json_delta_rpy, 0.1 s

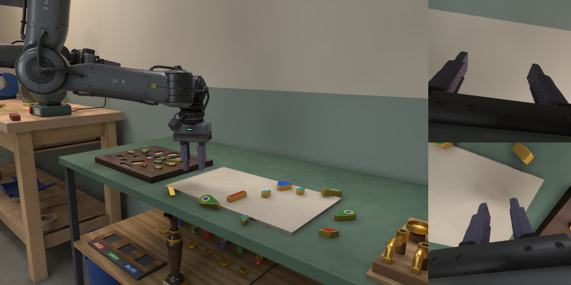R 297 -358 67, 4 0 -100, -48 87 -3, 33. L 414 246 340, 98 -3 -17, 4 100 4, 94. Base. Camera -305 -985 323, 72 66 -21, 68 -74 1

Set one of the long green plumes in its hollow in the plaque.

{"right": {"position": {"x": -13.0, "y": -20.2, "z": -0.8}, "rotation": {"roll": -1.3, "pitch": -2.3, "yaw": 11.3}}}
